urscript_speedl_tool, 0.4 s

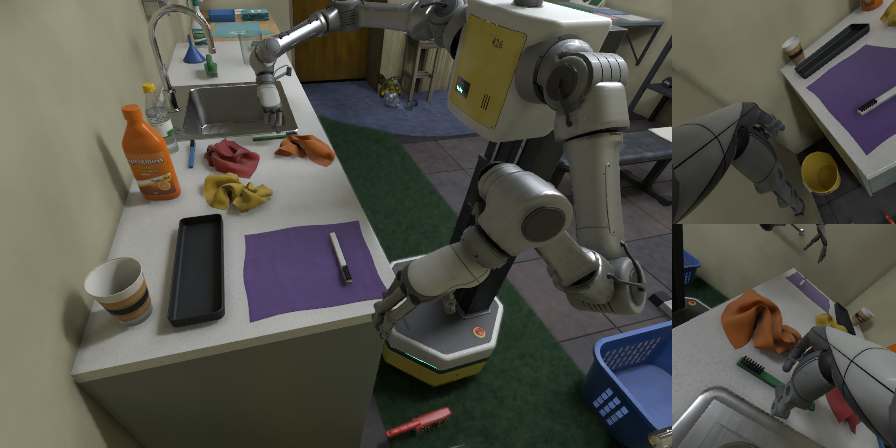R -191 559 1126, 0 100 0, 26 0 -97, 12, tips 16 30 122, 18 71 124, 7 47 80, -11 44 71. L 142 473 328, 0 100 0, 97 0 26, 104, tips 9 10 133, 25 -112 135, 6 -113 135, -11 -113 131. Base. Camera 1505, 2 66 75, 100 -3 0

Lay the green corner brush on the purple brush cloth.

speedl(in_tool([-0.007, 0.002, 0.056, 0.00, 0.00, 0.00]), a=5) # right
rq_move(226) # right
set_thumb([0.000, 0.000, 0.000]) # right
set_index([0.000, 0.000, 0.000]) # right
set_middle([0.000, 0.000, 0.000]) # right
set_ring([0.000, 0.000, 0.000]) # right
speedl(in_tool([0.000, 0.000, 0.000, 0.00, 0.00, 0.00]), a=5) # left
rq_move(0) # left
set_thumb([0.000, 0.000, 0.000]) # left
set_index([0.000, 0.000, 0.000]) # left
set_middle([0.000, 0.000, 0.000]) # left
set_ring([0.000, 0.000, 0.000]) # left
set_base([0.000, 0.000, 0.000])
